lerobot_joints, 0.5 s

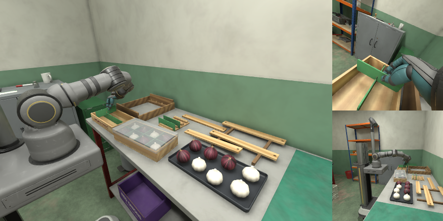R joints 1 77 60 67 -10 55 -56, 410 377 835, -42 9 -90, -4 99 12, 0, tips 13 34 104, 17 45 105, 4 45 105. Torso joints 522. Base. Camera 43 -596 1204, 62 69 -38, 73 -68 -4
{"j1.pos": 1.1, "j2.pos": 76.9, "j3.pos": 59.7, "j4.pos": 66.6, "j5.pos": -10.0, "j6.pos": 54.8, "j7.pos": -56.1, "grip.pos": 0, "thumb_x.pos": 12.9, "thumb_y.pos": 34.5, "thumb_z.pos": 104.1, "index_x.pos": 17.5, "index_y.pos": 45.4, "index_z.pos": 105.2, "middle_x.pos": 4.2, "middle_y.pos": 45.1, "middle_z.pos": 104.9, "t1.pos": 521.9, "forward.pos": 0.0, "left.pos": 0.0, "turn_left.pos": 0.0}

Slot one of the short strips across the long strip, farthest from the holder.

{"j1.pos": 0.6, "j2.pos": 78.6, "j3.pos": 59.1, "j4.pos": 65.7, "j5.pos": -10.3, "j6.pos": 54.2, "j7.pos": -57.1, "grip.pos": 0, "thumb_x.pos": 13.8, "thumb_y.pos": 46.6, "thumb_z.pos": 100.0, "index_x.pos": 16.7, "index_y.pos": 38.0, "index_z.pos": 102.2, "middle_x.pos": 4.2, "middle_y.pos": 40.5, "middle_z.pos": 102.4, "t1.pos": 521.9, "forward.pos": 0.0, "left.pos": 0.0, "turn_left.pos": 0.0}
